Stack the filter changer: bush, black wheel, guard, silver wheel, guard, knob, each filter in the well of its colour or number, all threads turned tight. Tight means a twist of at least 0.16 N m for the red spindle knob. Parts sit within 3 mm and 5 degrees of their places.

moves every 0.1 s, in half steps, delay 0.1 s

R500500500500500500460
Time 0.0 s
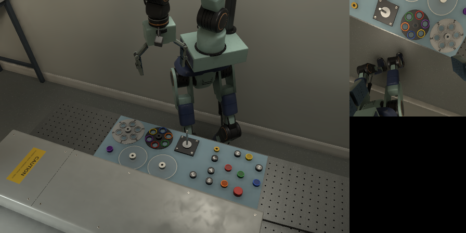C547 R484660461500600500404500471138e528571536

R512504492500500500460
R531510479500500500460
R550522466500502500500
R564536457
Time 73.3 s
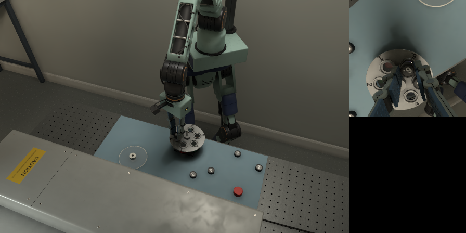C547 R496709430500600499424501565024e518588499

R501520502
R500514500500500500510
R499508498
hold
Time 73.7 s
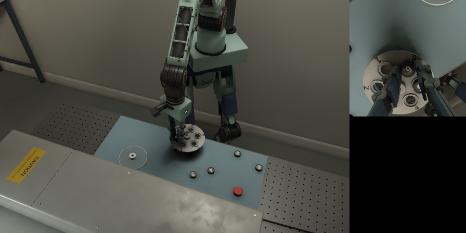C547 R496712430500600499424501565031e517589497

hold
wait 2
R507480496
R514460487
R537462466
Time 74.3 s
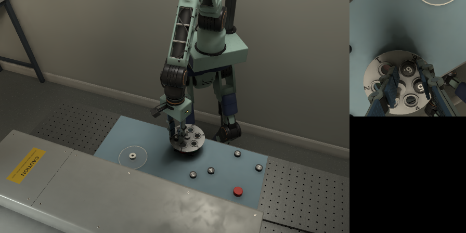C547 R497711430500600499424501565035e518589498

R558478446
R572496437
R570508438
R570518438
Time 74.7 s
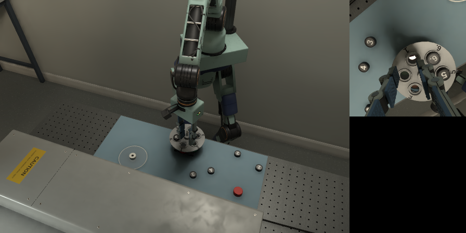C547 R509706418500600500424500565035e524592492

R566530439
R562544445
R555554451
R539556466
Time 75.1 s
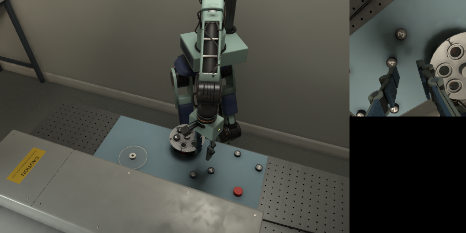C547 R523713406500600500424500565035e529602481

R521550480
R506530494
hold
hold
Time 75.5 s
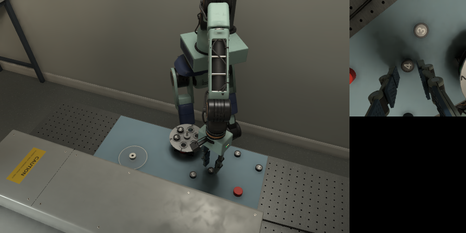C547 R528722402500600500424500565035e531607477

hold
R499520498
R499536498498500501479
R499528498
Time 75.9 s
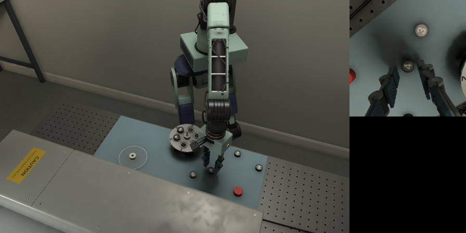C547 R528725402500600499424501565035e531608476

hold
hold
hold
hold
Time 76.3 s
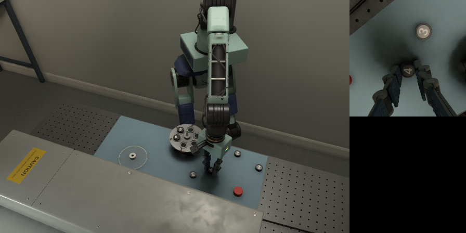C547 R527727402500600499424501565024e531609476

hold
hold
R499478504
R502454512
R501438534
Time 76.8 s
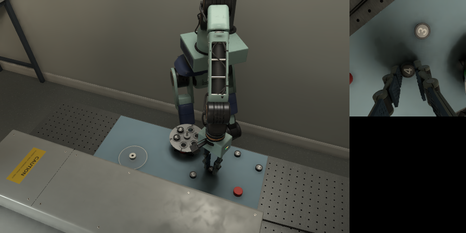C547 R527724402500600498424501565024e531607477

R500438557
R492446577502500499500
R485458586
R473472588e484448565
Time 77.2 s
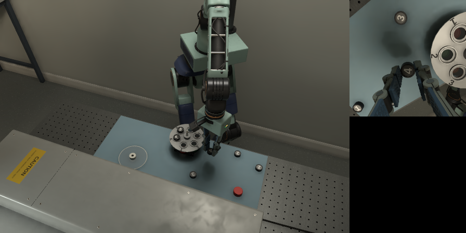C547 R526710418500600498424501565024e531591492

R462480585
R449488581
R441494573
R445504557
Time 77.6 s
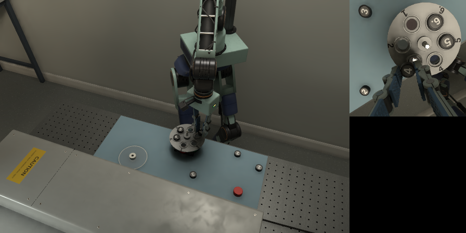C547 R518707433500600498424501565024e528584502

R454508539
R475506519
hold
hold
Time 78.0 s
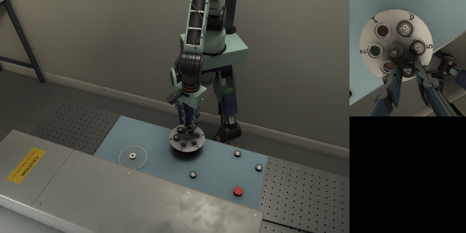C547 R510708441500600499424501565024e525582507

R500502500
hold
R500510500
R500518500
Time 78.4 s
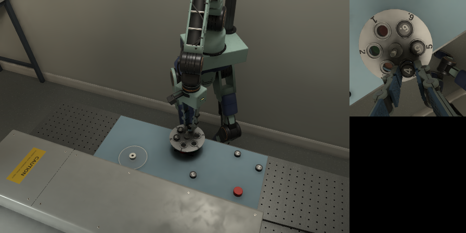C547 R510709441500600499424501565024e525582506

R501518502
R500514500500500500510
R500508500
hold
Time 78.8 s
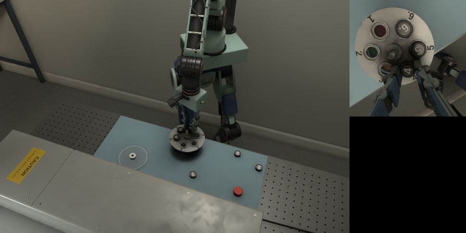C547 R510713441500600499424501565033e524583504

hold
hold
hold
R507478496500496500500
R518458490500492500500
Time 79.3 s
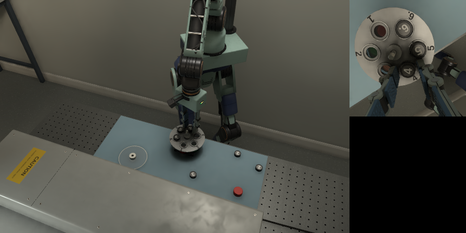C547 R510712441500600499424501565035e525583505

R545458472500490500500
R574474456500488500500
R589492446500488500500
R590504448500488500500
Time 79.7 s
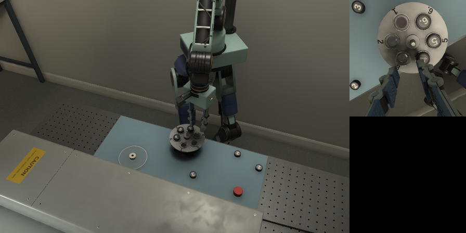C547 R522705434500600499419501559035e530583504

R588512449500488500500
R588516449500486500500
R589520446499486498500
R586522449497488499500
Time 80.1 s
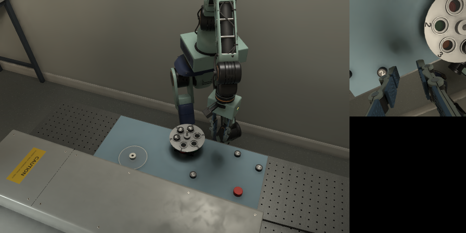C547 R541707422500600500414500550035e536589494

R586526449498488501500
R586530449498486501500
R584536450499486498500
R579540454499488498500e529554454
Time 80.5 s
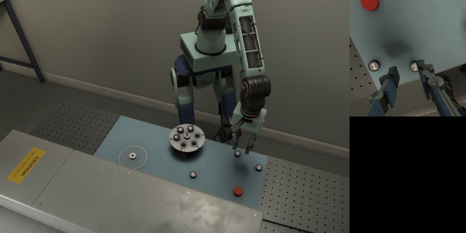C547 R557712413500600500410500543035e542596486

R563542462497490499500e522550461
R544540474497492499500
R521524487
hold
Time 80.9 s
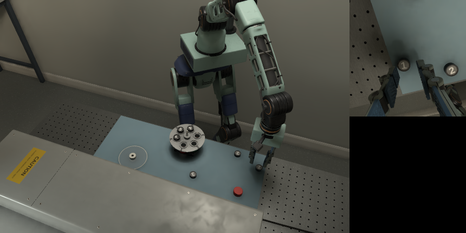C547 R572722404500600500407500536035e548608477

hold
R498500501500500500500
hold
hold
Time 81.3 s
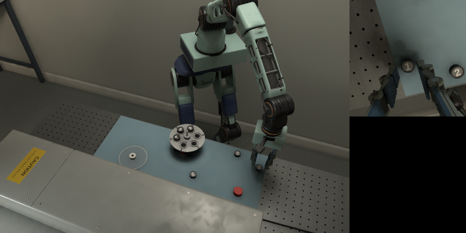C547 R572722404500600499406501535035e548608477

R500518500
R500534500500500500479
R500528500
hold
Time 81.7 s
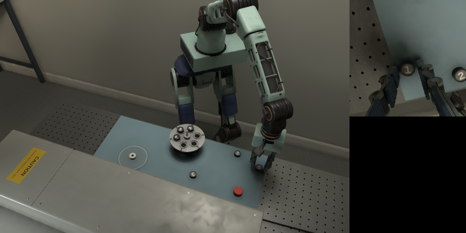C547 R572727404500600499406501535030e549610476

hold
hold
hold
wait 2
R492478503500498500500
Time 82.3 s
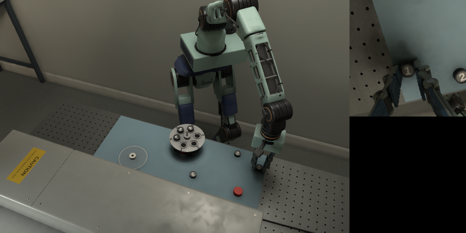C547 R572727404500600499406501535024e549610476

R480456505500494500500
R453446512500492500500
R429452520500490500500
R413460524500490500500
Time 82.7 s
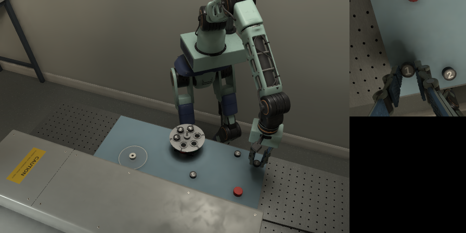C547 R565718406500600499405501531024e543602481

R409468525502492499500
R405476524502492499500
R403480525503490501500
R403484525501490502500
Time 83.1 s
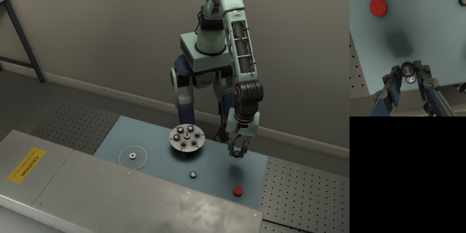C547 R548712410501600499403502525024e535597486

R405486524501490502500
R403488525500490500500
R401490526500490500500
R403494527501492502500
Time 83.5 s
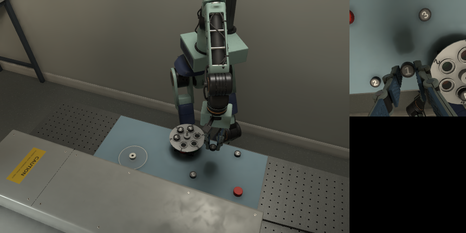C547 R524709417501600499401501517024e523592493

R405496524501492502500
R420502521502492499500
R438506517502494499500
R467504509501496502500
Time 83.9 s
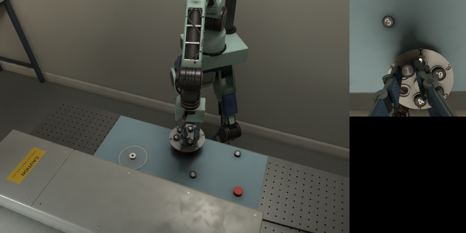C547 R505708422502600499401502511024e515591496

hold
hold
hold
R500510500
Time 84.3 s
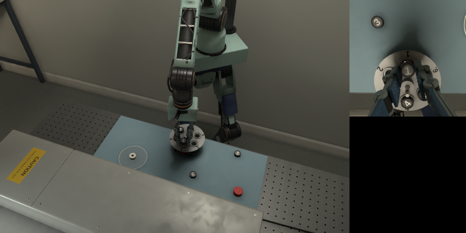C547 R502709422500600499400501510024e515591496

R500518500
R500520500
R500514500500502500510
R500508500
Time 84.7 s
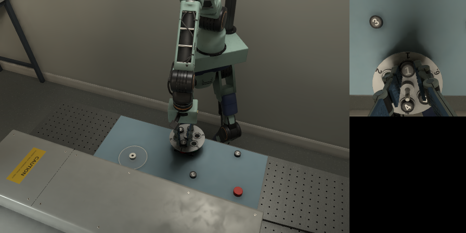C547 R502712422500600499400501510024e515593494

hold
hold
hold
hold
R502484493500494500500e494498506
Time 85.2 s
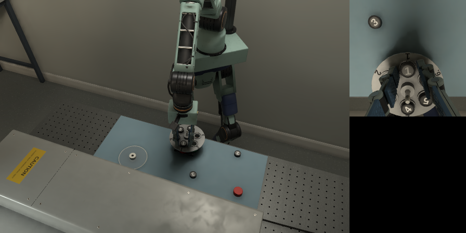C547 R502713422500600499401501510035e515593494

R505470484500488500500
R512476460500478500500
R521494438500470500500
R525514426500464500500
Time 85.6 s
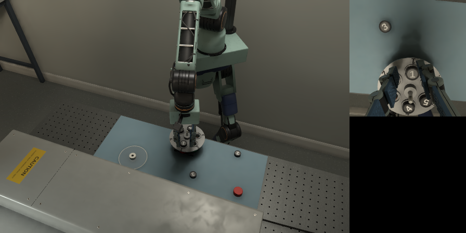C547 R504708416501600499400501498035e514594493

R524526428500464500500
R520538436498466501500
R520548442497466499500
R514550459497470499500
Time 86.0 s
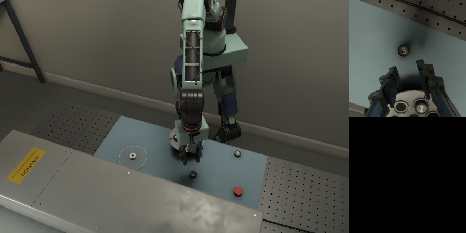C547 R510716400501600500405501469035e514609480

R506544479498478501500
R504524492498488501500
R502508499
hold
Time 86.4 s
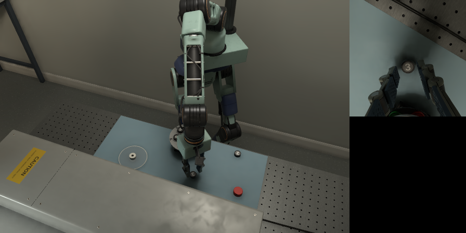C547 R511722397501600500409501459035e513613477

hold
R498518501
R498534501
R500528500500500500479
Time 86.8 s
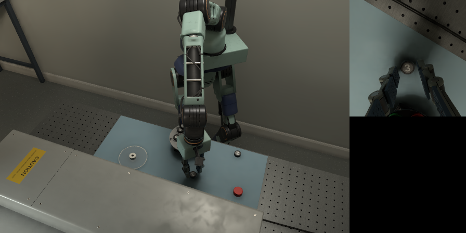C547 R510725398501600499409501459035e513614476

hold
hold
hold
hold
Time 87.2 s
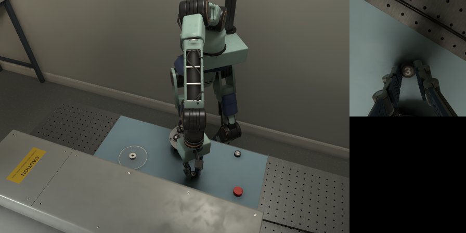C547 R510727397501600499409500459025e513615476

hold
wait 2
R501474502500490500500
R501448510500480500500
R505428534500474500500
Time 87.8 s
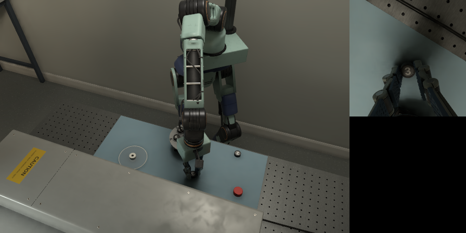C547 R511725398501600499410500457024e513614476

R507428559502470499500
R512436578502468499500
R515452592502468499500
R515470600502468499500
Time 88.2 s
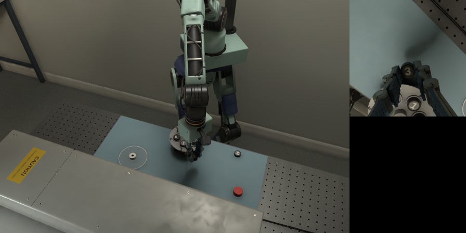C547 R513709411501600499423500436024e513596492

R515484600502468499500
R512504585502472499500e497464552
R510518560502480499500e493482528
R504518530502488499500
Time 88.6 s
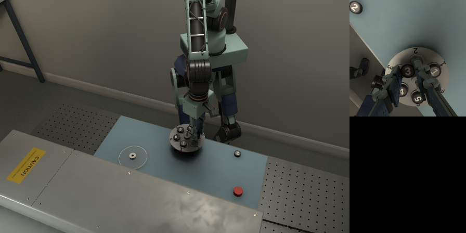C547 R516707431501600499439500421024e513586504

R501506508
hold
R502500499
hold
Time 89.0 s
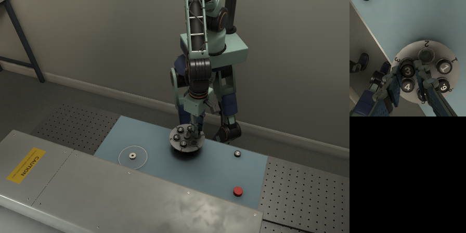C547 R516709433501600500442500419024e512586504

hold
R500508500
R500516500
R500520500
R500516500503500501510
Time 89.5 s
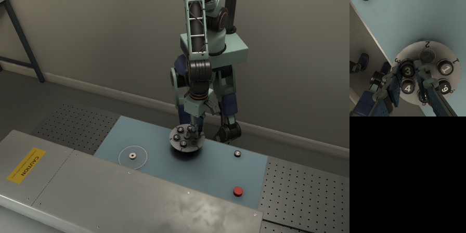C547 R516711433501600499442500419024e512587503

hold
R500502500
hold
hold
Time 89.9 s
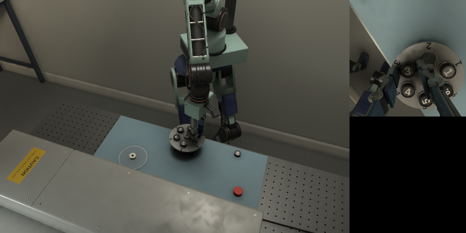C547 R516713433501600501442501419035e512588501

hold
R509478497498504501500
R526462491498510501500
R561470479500514500500
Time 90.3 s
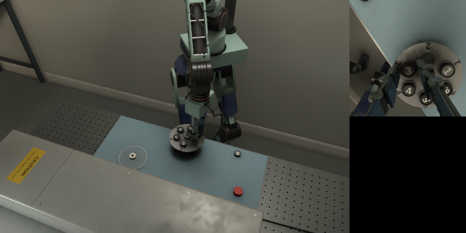C547 R519708432500600500439500421035e514586503

R590496467502516499500
R602518463502516499500
R603528462500516500500
R598538466498516501500
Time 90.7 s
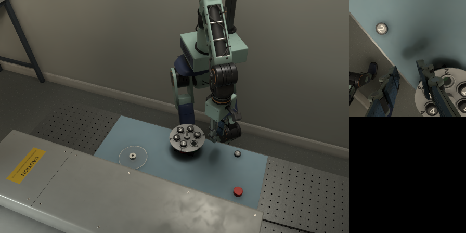C547 R539711425500600501430501429035e523590495

R591546469497516499500
R572550475499514498500
R545548483499510498500
R523530492
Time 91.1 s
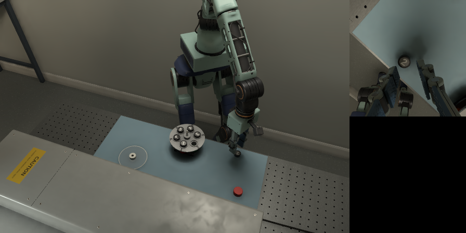C547 R554720420501600501423501436035e530596487

hold
R498498501498500501500
hold
hold
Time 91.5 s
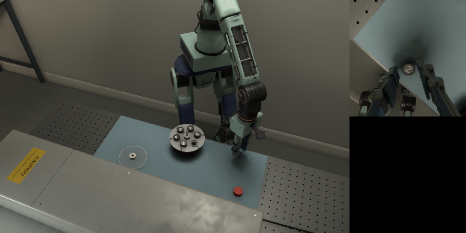C547 R556722419501600500423500437035e531598485

R500520500
R499534498500500500479
R501528497
R502508499
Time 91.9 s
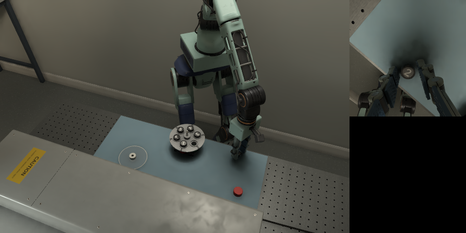C547 R555727419501600500423500437028e532600482

hold
hold
hold
hold
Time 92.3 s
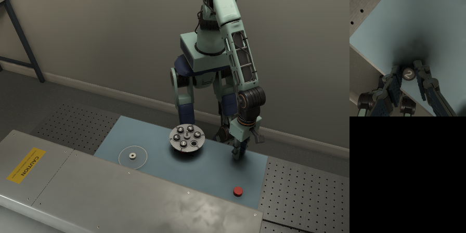C547 R556727419501600500423500437024e532600482

hold
R494476500
R482450502
R453436505
R422438506
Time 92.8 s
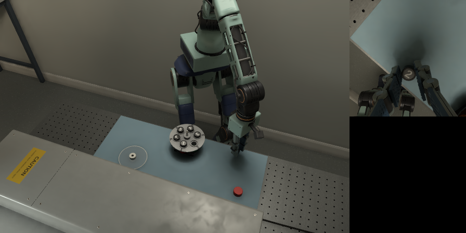C547 R551718419500600499423500437024e529595487

R403450506e447478535
R395464508e447484531
R391474510
R393482509
